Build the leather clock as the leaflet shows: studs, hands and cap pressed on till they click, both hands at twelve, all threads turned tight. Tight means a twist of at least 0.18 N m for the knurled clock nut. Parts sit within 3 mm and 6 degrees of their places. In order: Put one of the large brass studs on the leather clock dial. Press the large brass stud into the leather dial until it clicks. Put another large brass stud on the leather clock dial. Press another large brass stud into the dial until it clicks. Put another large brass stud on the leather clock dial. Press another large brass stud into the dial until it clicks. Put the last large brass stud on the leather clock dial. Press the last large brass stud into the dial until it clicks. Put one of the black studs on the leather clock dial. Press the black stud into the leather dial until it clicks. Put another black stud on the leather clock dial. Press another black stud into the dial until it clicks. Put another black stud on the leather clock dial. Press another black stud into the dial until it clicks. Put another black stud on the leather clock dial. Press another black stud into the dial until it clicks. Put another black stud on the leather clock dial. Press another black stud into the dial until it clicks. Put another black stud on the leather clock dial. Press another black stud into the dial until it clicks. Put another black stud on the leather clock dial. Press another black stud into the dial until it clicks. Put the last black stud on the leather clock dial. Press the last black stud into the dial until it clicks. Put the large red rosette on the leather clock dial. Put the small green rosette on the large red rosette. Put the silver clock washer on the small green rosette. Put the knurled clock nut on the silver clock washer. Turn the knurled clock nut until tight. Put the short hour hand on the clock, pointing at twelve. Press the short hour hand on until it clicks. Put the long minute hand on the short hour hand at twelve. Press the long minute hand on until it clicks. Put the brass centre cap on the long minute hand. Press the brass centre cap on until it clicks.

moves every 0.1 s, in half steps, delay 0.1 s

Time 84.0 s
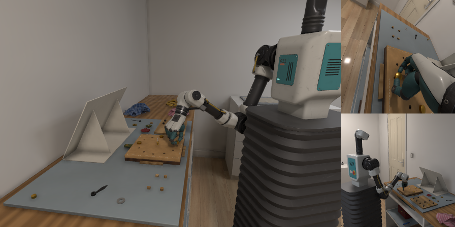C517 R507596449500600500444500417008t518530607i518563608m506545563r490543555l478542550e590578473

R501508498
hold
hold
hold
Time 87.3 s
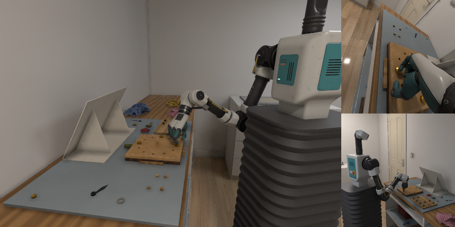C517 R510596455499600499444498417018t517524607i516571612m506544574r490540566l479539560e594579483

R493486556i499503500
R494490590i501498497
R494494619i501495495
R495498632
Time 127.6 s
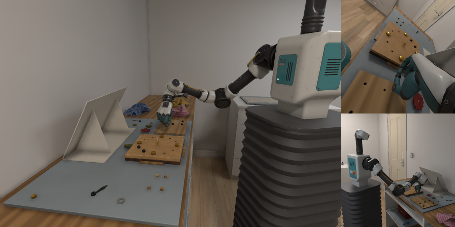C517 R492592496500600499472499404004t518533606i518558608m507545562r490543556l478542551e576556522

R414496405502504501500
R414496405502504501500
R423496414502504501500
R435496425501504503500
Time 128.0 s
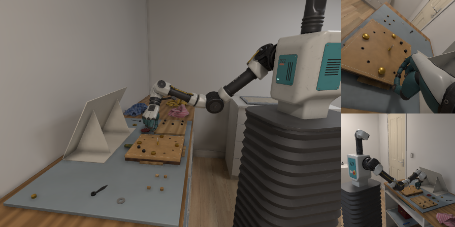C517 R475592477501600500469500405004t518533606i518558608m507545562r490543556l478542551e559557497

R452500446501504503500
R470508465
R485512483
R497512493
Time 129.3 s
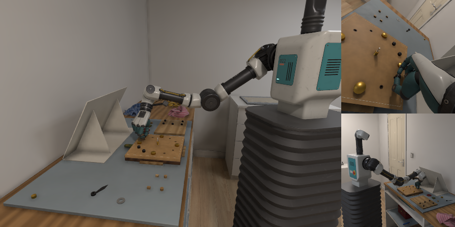C517 R466597467500600500468500405004t518533606i518558608m507545562r490543556l478542551e549550483

hold
hold
hold
R504502498t499502499i501496498
R503506499t500500499i500499500
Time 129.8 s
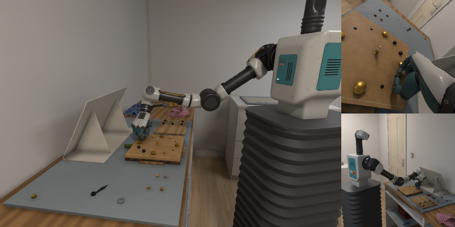C517 R465598467500600500468500405004t518533606i518558608m507545562r490543556l478542551e549550483

Rt500498500i500502500
Rt500495501i499505500
Rt499492500i499509499m500499503r500499502l500499501
R504494498i499510500m500499506r500496504l501497503
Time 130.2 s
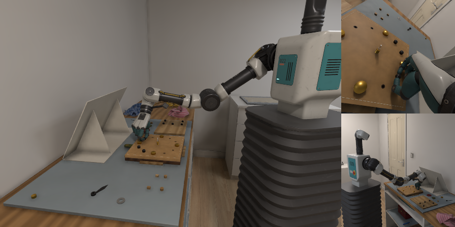C517 R465600467500600500468500405007t518531607i518560608m507545562r490543556l478542551e549550483

R504482498t500498499i499510500r500499505l500499504
R504472501t500501500i499509501m500500506r500499503l500499503
R508476517t500502500i499504500m500500506r500500506l501499506
R513488531i500498500m500499505
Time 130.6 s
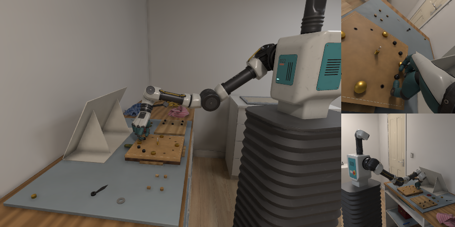C517 R466597467499600500468500405016t518526606i517570607m507544569r490541560l478540554e549550483

R513504528i500496500r500500505
R509512516r500500502
R505520506i500498500
R505526503m500500501
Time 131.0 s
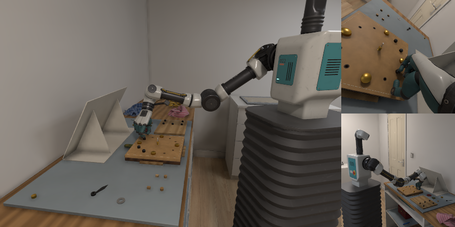C517 R467597472499600500468499405014t518527606i517568607m507543574r490541566l479539559e551551487

R505532503i500499502
R505536506
R507536507i499500505
Ri499501507
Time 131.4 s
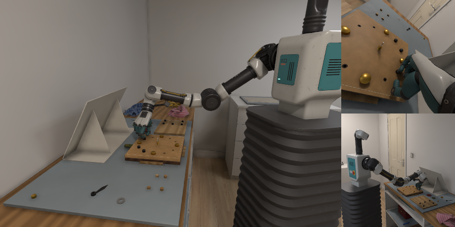C517 R467598471498600498468498405013t517527606i518566603m507543574r490540566l479539559e550550487

Ri499502508
Ri499502509
Ri498503510
R509530511i498504510
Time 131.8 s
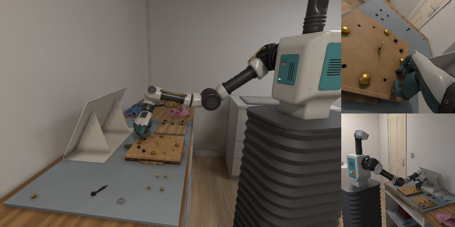C517 R466599471497600498468497405012t517527606i518565603m507543574r490540566l479539559e550550487

R509524511i498505510
R508518510
R507510507i498504508
R505504506
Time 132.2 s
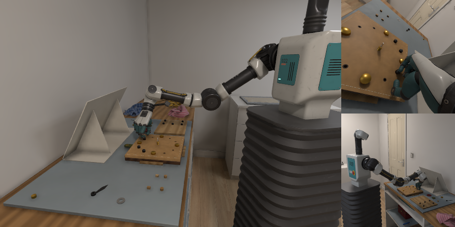C517 R467597472498600498468497405013t517527606i517567608m507543575r490540566l479539559e550551487

R505496503
R507490512504502498500i499503503
R511486527504506498500i499502501
R519484557501510498500i500501499
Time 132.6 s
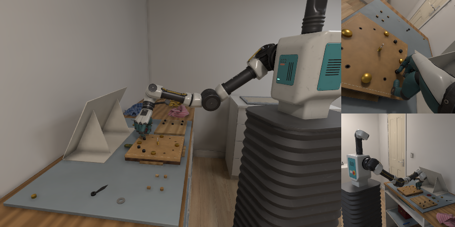C517 R468596473499600499468499405014t517527606i516569613m507543575r490540566l479539559e551551488

R529488585500514500500i501498496
R539492614500516500500i501497495
R541496625500518500500
R541496632500520500500
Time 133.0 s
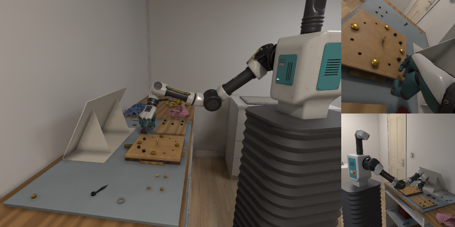C517 R472594488500600500460500409014t518527606i517568610m507543575r490540566l479539559e557554501

R542498630500520500500
R541496632500520500500
R542496630500520500500
R539496624500520500500
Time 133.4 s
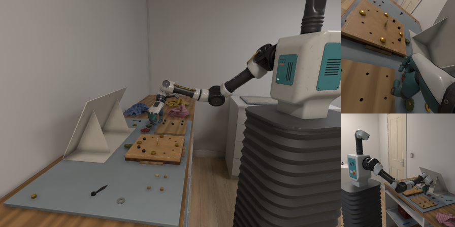C517 R480594514500600500448500415013t518527606i517567608m507543575r490540566l479539559e568551521

R537498610500518500500
R529506582500512500500
R517520546500506500500
R507526514
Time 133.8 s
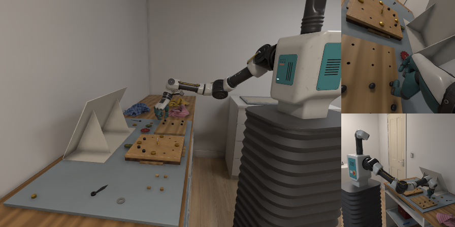C517 R487595536500600499438499421013t518527606i517567608m507543575r490540566l479539559e576544534

R502522501
R501510498
hold
R504498498
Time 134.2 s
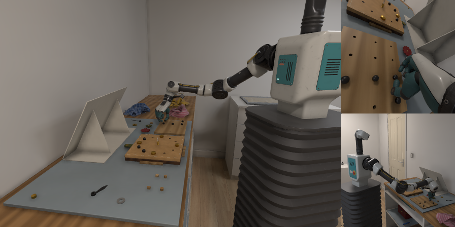C517 R487599539500600499437499422013t518527606i517567608m507543575r490540566l479539559e575545533

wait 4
R502496497
hold
R502496497
hold
hold
R499506497
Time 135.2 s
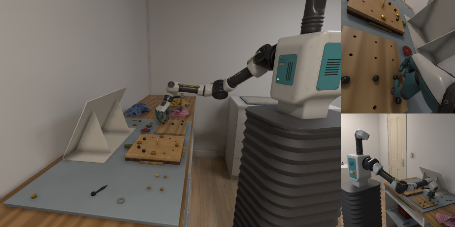C517 R488600538500600499437499422013t518527606i517567608m507543575r490540566l479539559e575545533

R498516499t500504500i501495500
R499520497
R501516498i501495500
R502508497t500502500i500495500
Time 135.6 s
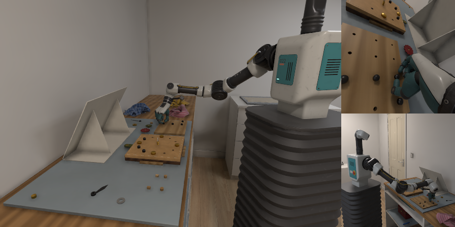C517 R487602538500600499437499422011t518528606i518565608m507543575r490540566l479539559e574546531

R503502499502502501500t500502500i500495500
R503498499t500502500i500495500
Rt500503500i501495500
Rt500500499i500499499m500500499
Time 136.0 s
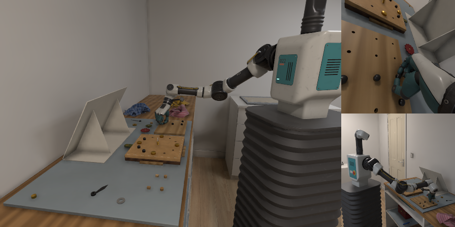C517 R487604538499600500437499422004t518532607i518559608m507543575r490540566l479539559e574546531

Rt501503498i501497498m500500497r500500498l500501499
Rt501505497i501495497r500500497l500500497
Rm500500497l501500497
Rt500505498i501493497m500500497r500500497l501500497
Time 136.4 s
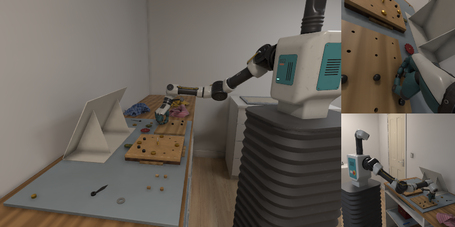C517 R487604538499600500437499422003t518533606i519558607m507543572r490540564l479539558e574546530

Rt500505498m500500497r500500497l501501498
Rm500500497l500500498
R504496498m500500497r500500497l500500498
R504490498
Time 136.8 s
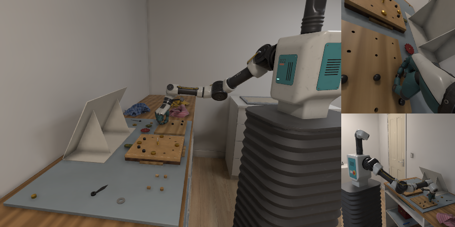C517 R487604538499600500437500422003t518533606i518559608m507543569r490540561l479540555e574546531

R504484498m500500497r500501497l500501498
R502478497
R502466497m500500497l500501498
R502448494m500501498r499501498
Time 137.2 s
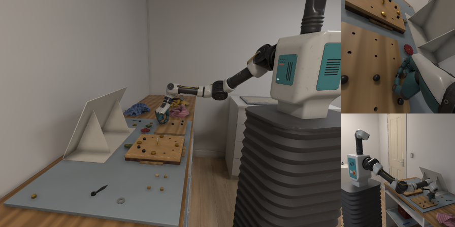C517 R487602538500600500437500422003t518533606i518558608m507544565r490541558l479540553e575546532

R496442471
R490452430
R484470392m500501499r500502499l500501499
R480486373
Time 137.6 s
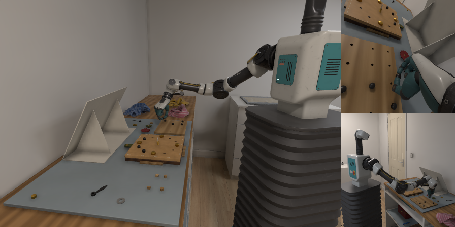C517 R486593533499600500437500422003t518533606i518558608m507544563r490542556l478541551e576545533

R477494363
R477496363
R478496362
R477496366
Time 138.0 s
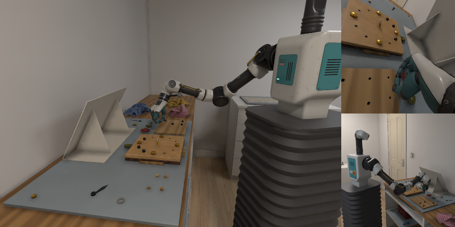C517 R481592507500600500437500422004t518533606i518558608m507545562r490543556l478542550e573555521

R478496372
R481496386
R486498413
R492506444
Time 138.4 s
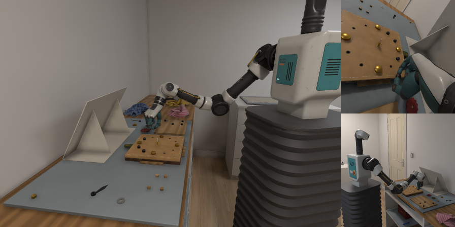C517 R476592482500600500437500422004t518533606i518558608m507545562r490543556l478542550e567562500

R499512470
R502512487
R502508497
hold
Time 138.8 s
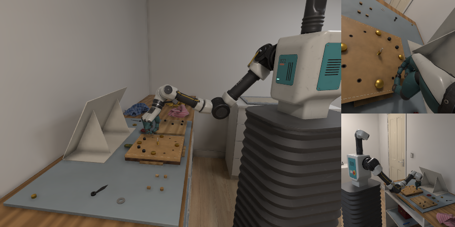C517 R475594475500600500437500422004t518533606i518558608m507545562r490543556l478542550e566564493

hold
hold
R502504497
R502512497
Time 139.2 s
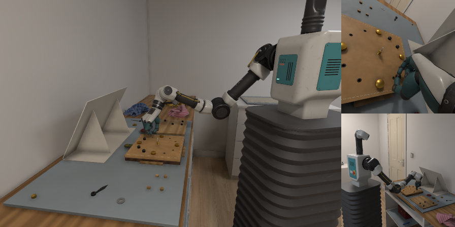C517 R475595475500600500437500422004t518533606i518558608m507545562r490543556l478542550e566564493

R502516497
R503514499
R503508499
hold
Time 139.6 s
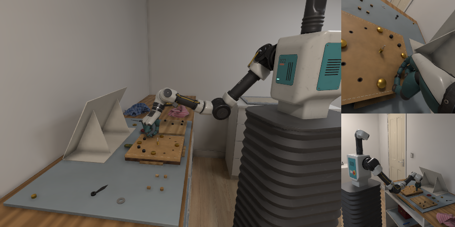C517 R475598474500600500437500422004t518533606i518558608m507545562r490543556l478542550e566564492

hold
R502500497t500504498i501495497
R502504497t500501499i500498499
Rt500499500i500501500
R501500498t500496500i500503500
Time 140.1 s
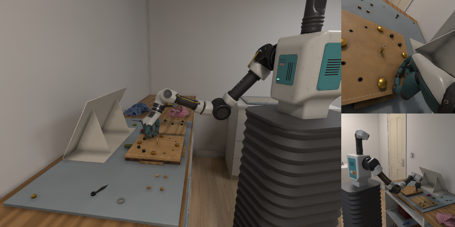C517 R475599474500600500437500422004t518533606i518559608m507545562r490543556l478542550e566565492

R501498498t500494502i499505500
R501494498t499492501i499509500m500499505r500498504l501498502
R504482501t499497500i499506500m500498507l501498505
R508470506m500499508r500498507l500499504
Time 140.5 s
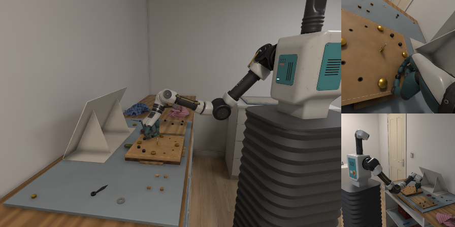C517 R475600474500600500437500422012t518527608i518564608m507545563r490543556l478541551e566565492

R516474516m500500506r500500504l500499506
R522490525m500500505r500500502
R519506522r500500502l501499504
R513514513r500500502
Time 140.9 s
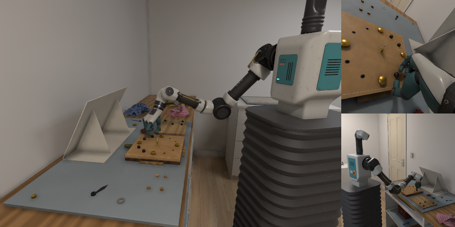C517 R477596477499600500437500422014t517526607i517567608m507544572r490541562l478539557e568565496

R507518504
R506526502r500500502
R505534503
R507540504r500499501
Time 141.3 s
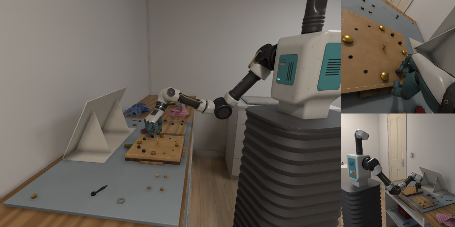C517 R478598478498600499437498422014t517526607i518567606m507543574r490541564l479539559e570565497

Rr500499501
Ri499501506
Ri499501508
Ri498502509
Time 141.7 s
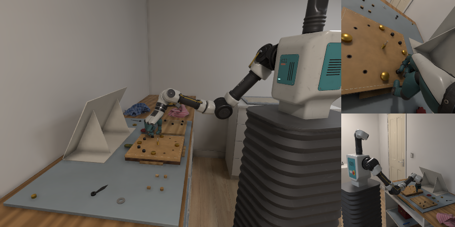C517 R478599478497600498437496422013t517527607i518566603m507543574r490540566l479539559e570565497

hold
R510532507i498503509
R510526507i498504509
R510520507i498504509
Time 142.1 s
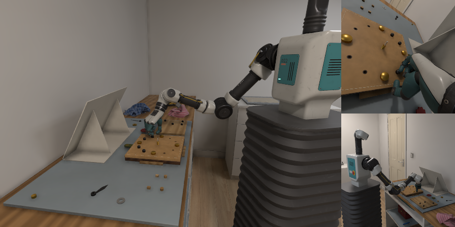C517 R478598478496600498437496422013t517527607i518566605m507543574r490540566l479539559e570565498

R508510506
R507504504504500493500
R503496502i499503505
R506490509
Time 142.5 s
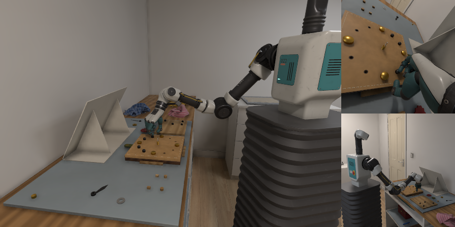C517 R479596479498600499437498422014t517527607i517568611m507543574r490540566l479539559e570565498

R511484522i499502502
R521484548i500501499
R533488576i501498496
R545494598i501497495
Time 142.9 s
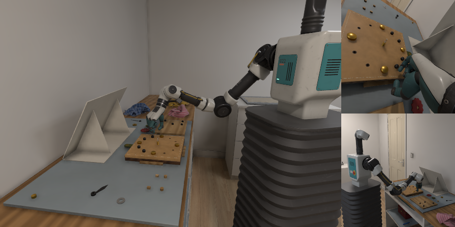C517 R481594485500600500437500422015t517526607i516570613m507543574r490540566l479539559e571564503

R550496611i501498496
R549496616
R550496619i500500499
R549496616
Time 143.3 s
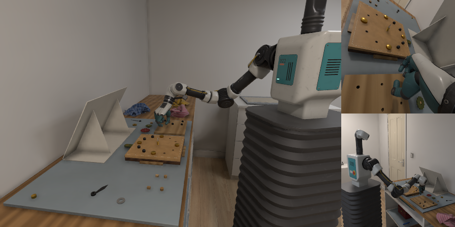C517 R489594504500600500437500422014t517526607i517567608m507543574r490540566l479539559e581556525

R550498619
R545498608
R539500592
R528508565
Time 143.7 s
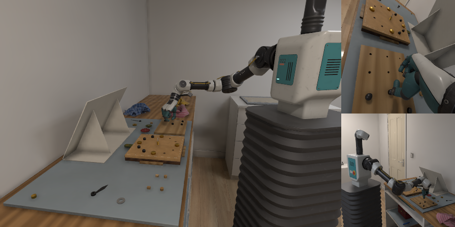C517 R499594530499600500437500422013t517527607i517567608m507543574r490540566l479539559e591538545

R515520532
R506526509
R503520499
R501510498
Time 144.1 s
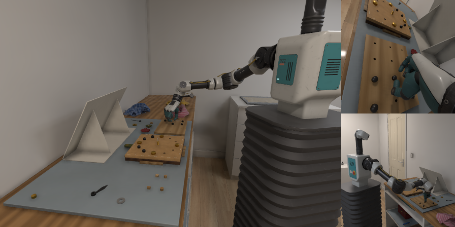C517 R502599536500600500437500422013t517527607i517567608m507543574r490540566l479539559e593534548

hold
hold
hold
R499506497
R499518497t501505500i501495500
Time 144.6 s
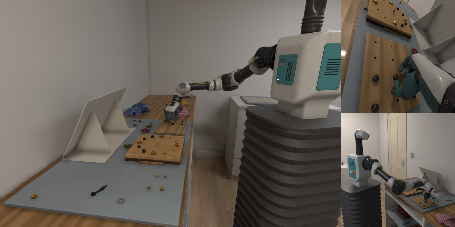C517 R502600536500600500437500422013t517527607i517567608m507543574r490540566l479539559e593535547

R499522497
R501518498i501495500
R501508498i500495500
Rt500501500i500495500
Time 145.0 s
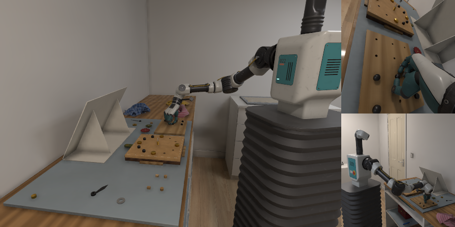C517 R502603536500600500437500422007t518530607i518563608m507543574r490540566l479539559e592539545

Rt500502500i500495500
Rt500503500i500498500
Rt500501499i500499499
Rt501503498i501497498m500500498r500500498l500501498
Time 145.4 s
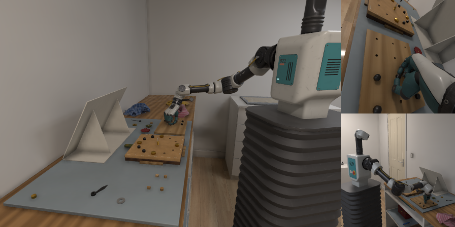C517 R502604536500600500437500422004t518532607i518559608m507543574r490540566l479539559e592539545

Rt500505497i501494497m500500497r500500497l501500497
Rt500503498i500496498m500500497
Ri501496499m500500497r500500497l501500497
Rm500500497r500500497
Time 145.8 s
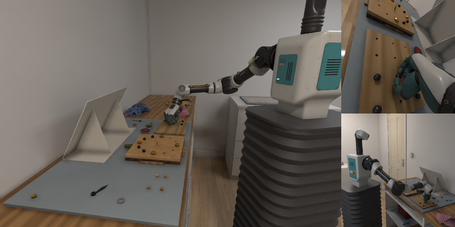C517 R502604536500600500437500422003t518533606i518559607m507544571r490540563l479539557e592539545

Rt500503499m500500497l500500498
R501496498i500494498m500500497r500500497l500500498
R502492497t500504498i500494497m500500497l500501498
R501486498i501493497m500500497r500501497l500501498
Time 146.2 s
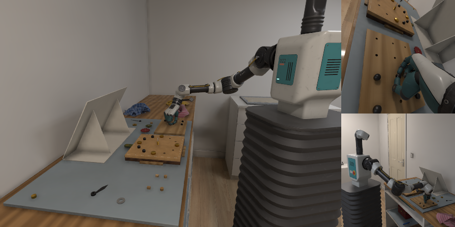C517 R502604536500600500437500422003t518533606i519559608m507544568r490540560l479539554e592539545

R501478498t500505497m500500497
R501466496l500501499
R502450494m500501498r499501498l500501499
R500442468
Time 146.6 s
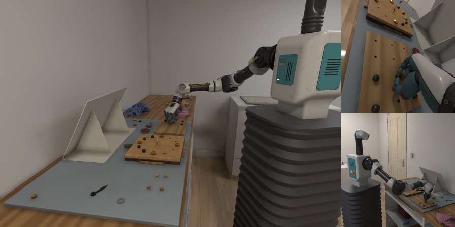C517 R502601536500600500437500422003t518533606i518559608m507544564r490541558l479540552e593537546

R498450428
R497470391i501493496r500502499l500501499
R494486370
R492494362
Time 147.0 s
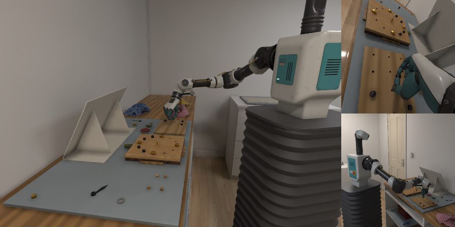C517 R501592525500600500437500422003t518533606i518559608m507545563r490542556l478541551e594533548

R492496359
R492498359
R492498362
R494496370
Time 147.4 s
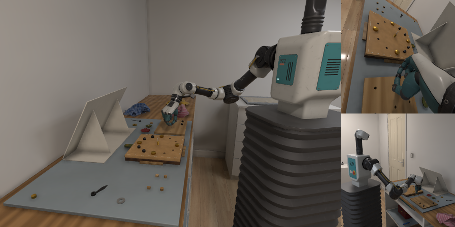C517 R500592498500600500437500422003t518533606i518559608m507545563r490543556l478542551e591555532

R495496383
R497500408
R499508441
R500512468
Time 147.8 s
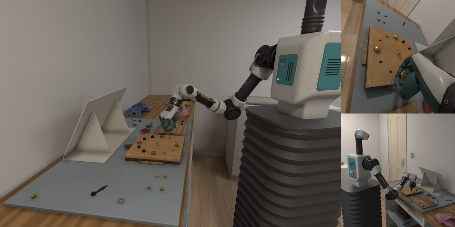C517 R498592475500600500437500422003t518533606i518559608m507545563r490543556l478542551e585570505

R502514487
R502510497
hold
hold
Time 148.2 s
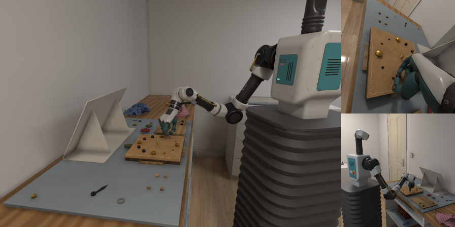C517 R498595471500600500437500422003t518533606i518559608m507545563r490543556l478542551e585573500

hold
R501504496
R501512496t501504498
R502516497
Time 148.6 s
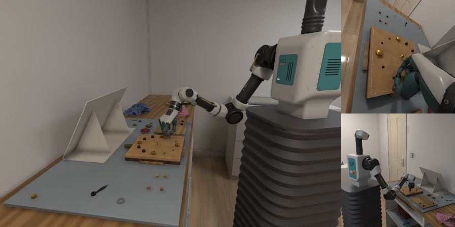C517 R498595471500600500437500422003t518533606i518559608m507545563r490543556l478542551e586573499

R501512498
R501506498
hold
hold
